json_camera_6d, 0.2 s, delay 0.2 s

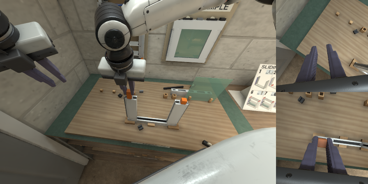R -38 -3 414, 4 45 89, 99 9 -9, 20. L -271 -39 324, -16 34 93, 83 -47 31, 23. Base. Head -21 46. Camera 568, 0 -70 -72
{"right": {"position": [-0.038, -0.003, 0.414], "rotation": [0.123, -0.888, 0.443, 0.992, 0.094, -0.088], "gripper": 0.020}, "left": {"position": [-0.271, -0.039, 0.324], "rotation": [-0.542, -0.815, 0.205, 0.826, -0.471, 0.310], "gripper": 0.023}, "base": [0.000, 0.000, 0.000], "head": [-0.370, 0.800]}

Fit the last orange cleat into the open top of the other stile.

{"right": {"position": [-0.038, 0.004, 0.422], "rotation": [0.123, -0.888, 0.442, 0.992, 0.093, -0.088], "gripper": 0.001}, "left": {"position": [-0.271, -0.039, 0.324], "rotation": [-0.542, -0.815, 0.205, 0.826, -0.471, 0.310], "gripper": 0.023}, "base": [0.000, 0.000, 0.000], "head": [-0.368, 0.800]}
